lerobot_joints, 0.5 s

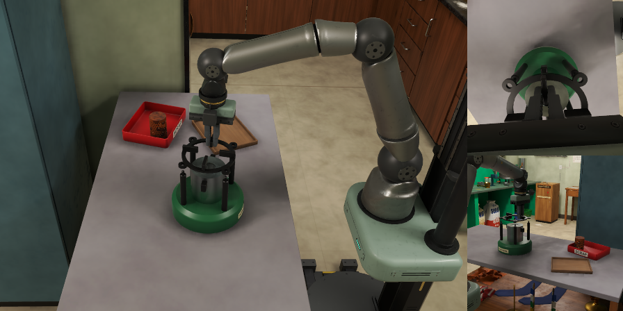R joints -3 19 -7 90 2 71 98, 551 -25 1010, 0 -1 -100, -98 21 0, 7. Torso joints 417. Base. Camera 576 994 1753, -6 -79 -61, -100 5 5
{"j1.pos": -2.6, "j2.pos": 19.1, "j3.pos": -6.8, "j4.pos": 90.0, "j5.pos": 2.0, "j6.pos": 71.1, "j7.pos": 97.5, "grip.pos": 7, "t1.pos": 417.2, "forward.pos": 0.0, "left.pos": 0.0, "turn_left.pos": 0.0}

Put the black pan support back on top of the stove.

{"j1.pos": -0.5, "j2.pos": 20.0, "j3.pos": -4.5, "j4.pos": 92.4, "j5.pos": 2.0, "j6.pos": 67.7, "j7.pos": 97.6, "grip.pos": 0, "t1.pos": 418.0, "forward.pos": 0.0, "left.pos": 0.1, "turn_left.pos": 0.0}
